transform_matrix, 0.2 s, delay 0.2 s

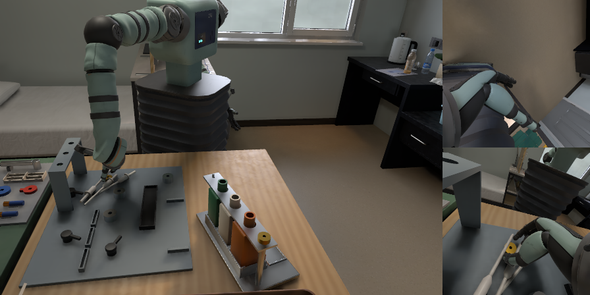R 14 -563 912, -42 -6 -91, -15 99 0, 22, tips 13 16 104, 13 63 105, 5 37 63. L 145 240 812, 82 -57 -10, -7 -27 96, 81, tips 13 10 103, 18 -89 104, 3 -90 105. Base. Camera 641 -1196 1469, -33 82 -47, 92 40 4
right matrix: -0.896 -0.152 -0.418 0.014 -0.138 0.988 -0.063 -0.563 0.422 0.002 -0.906 0.912; gripper: 0.022; thumb: 0.013 0.016 0.104; index: 0.013 0.063 0.105; middle: 0.005 0.037 0.063
left matrix: 0.571 -0.070 0.818 0.145 0.779 -0.266 -0.567 0.240 0.258 0.961 -0.097 0.812; gripper: 0.081; thumb: 0.013 0.010 0.103; index: 0.018 -0.089 0.104; middle: 0.003 -0.090 0.105
base: 0.000 0.000 0.000

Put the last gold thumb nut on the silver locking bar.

right matrix: -0.896 -0.153 -0.417 0.013 -0.139 0.988 -0.065 -0.563 0.422 -0.001 -0.907 0.901; thumb: 0.013 0.015 0.104
left matrix: 0.571 -0.071 0.818 0.145 0.779 -0.266 -0.567 0.240 0.258 0.961 -0.097 0.812
